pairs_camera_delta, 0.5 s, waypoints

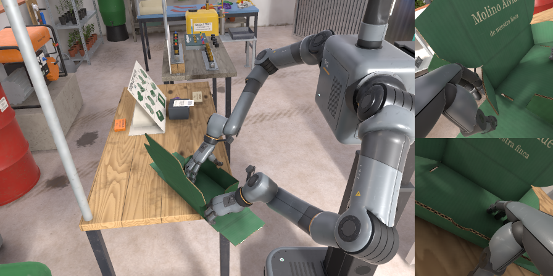R -3 150 1291, 18 83 52, -83 41 -38, 96, tips 17 -30 112, 31 123 112, 6 124 114, -20 124 110. L 46 260 1057, -5 60 80, 99 -10 14, 41, tips 17 -18 123, 26 -75 125, 6 -76 125, -15 -76 121. Base. Camera 1655, -3 -83 -55

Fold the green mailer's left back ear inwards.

R: position x=+7 y=+7 z=+7 rotation rx=+0.9 ry=+1.4 rz=-2.1 thumb thumb_x=+0 thumb_y=-1 thumb_z=+0 index index_x=+0 index_y=+0 index_z=+0 middle middle_x=+0 middle_y=-11 middle_z=+5 ring ring_x=+0 ring_y=+0 ring_z=+0 | L: position x=-34 y=-28 z=+46 rotation rx=-9.6 ry=-7.9 rz=-4.6 grip=+1 thumb thumb_x=+0 thumb_y=+0 thumb_z=+0 index index_x=+0 index_y=+0 index_z=+0 middle middle_x=+0 middle_y=+1 middle_z=+0 ring ring_x=+0 ring_y=+0 ring_z=+0 | base forward=+0 left=+0 turn_left=+0.0
